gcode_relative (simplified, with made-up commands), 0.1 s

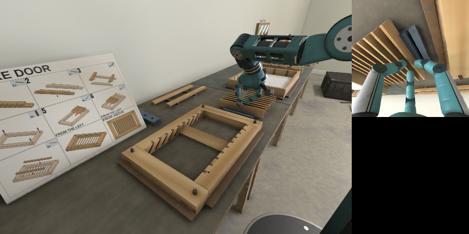R 307 -321 59, 10 -33 -94, 99 3 10, 21, tips 0 -19 153, 16 9 152, -16 9 152. Base. Camera 475 393 357, 15 -86 -48, -99 -16 -2

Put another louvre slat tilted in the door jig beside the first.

G4 P0
